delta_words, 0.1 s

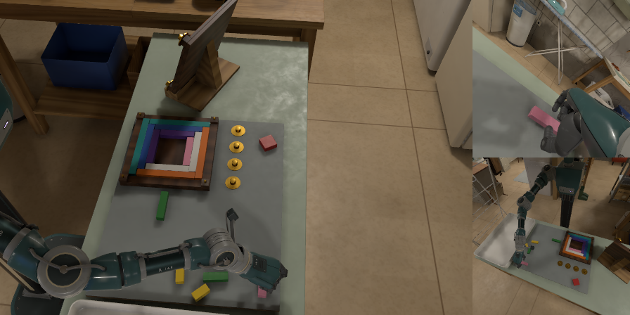R 65 1111 426, 0 100 -1, 100 0 -8, 18, tips 17 24 107, 17 70 108, 7 44 74, -10 40 66, -21 39 60. Base. Camera 1144, 0 81 59, 100 1 0

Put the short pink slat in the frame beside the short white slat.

R down 2 away 1 close 1t500503500i500497500m500500500r500500500l500500500 B500500500
